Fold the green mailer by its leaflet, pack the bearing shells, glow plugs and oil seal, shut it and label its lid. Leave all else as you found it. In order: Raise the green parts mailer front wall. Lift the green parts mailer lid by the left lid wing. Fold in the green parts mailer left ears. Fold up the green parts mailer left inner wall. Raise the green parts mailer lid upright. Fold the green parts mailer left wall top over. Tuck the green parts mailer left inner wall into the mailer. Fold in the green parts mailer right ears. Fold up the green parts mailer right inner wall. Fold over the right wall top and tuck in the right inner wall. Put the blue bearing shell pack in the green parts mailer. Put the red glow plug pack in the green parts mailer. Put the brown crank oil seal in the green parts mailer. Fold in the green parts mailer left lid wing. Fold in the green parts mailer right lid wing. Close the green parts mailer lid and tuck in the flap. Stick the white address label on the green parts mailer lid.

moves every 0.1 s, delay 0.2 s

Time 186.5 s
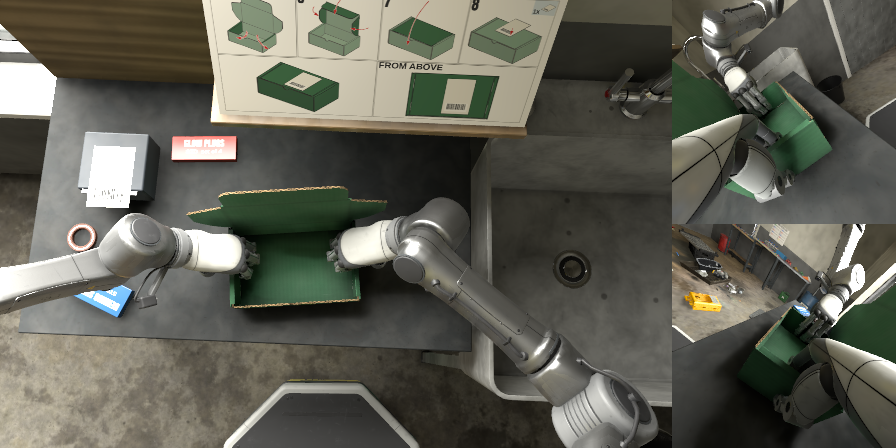C578 R511764289493600500400493493004t517542631i524562634m506563633r489564632e592704227 L456765287507600501400507497003t517458632i529439635m506439634r489439631e376658253

Rt495526488 Lt504466483
R498505499t495526488m500492496 Lt504466483
Rt495526488 Lt504466483
Rt494525488 L500500500500500500500t504466482
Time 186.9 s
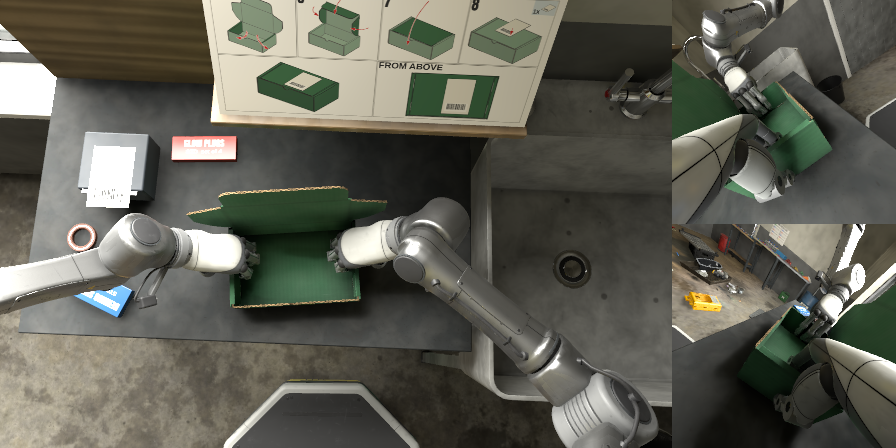C578 R511764289493600500400493494003t518543631i525562634m507563633r489564632e592704227 L456765287507600501400507497003t517458632i529439635m506439634r489439631e376658253

Rt494525488 Lt504466482
Rt494525488 Lt504466482m500510495
Rt493525489 Lt504466482
Rt493525489 Lt504466482
Rt493524489 L500499499t504466482
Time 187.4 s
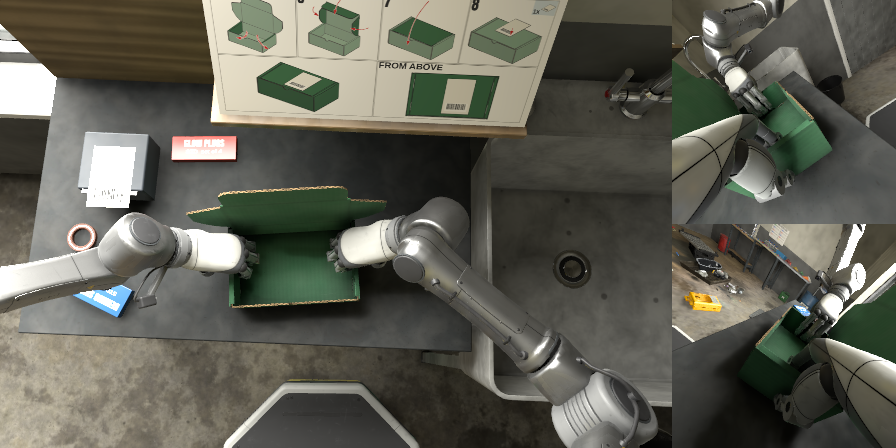C578 R511764290493600500400493494003t518543631i525562634m507563633r489564632e592704227 L455765288507600501400507496003t517458632i529439635m507439634r489439631e376658253

Rt492524489 Lt504466482
Rt492524489 Lt504466482
Rt492524489 Lt504466482
Rt492524489m499492496 Lt502478491i495512495m499506497r500503499
Rt492524489 Lt500496499i499502500m500501500r500501500
Rt492524489 Lt500501500i501500500m500499500r500499500
Rt492524489 Li501499500
Rt492524489 Lt500500499m500499499r500499500
